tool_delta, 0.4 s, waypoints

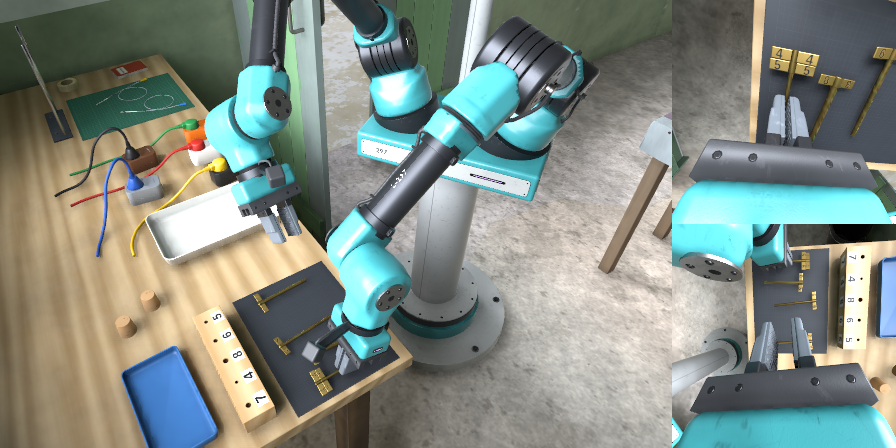R -103 570 588, 36 79 -50, -78 -4 -63, 20. L -3 738 444, -23 96 -13, -52 -1 86, 4. Camera 757, -2 69 73, 100 3 0

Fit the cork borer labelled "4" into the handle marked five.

L499500502500500500496
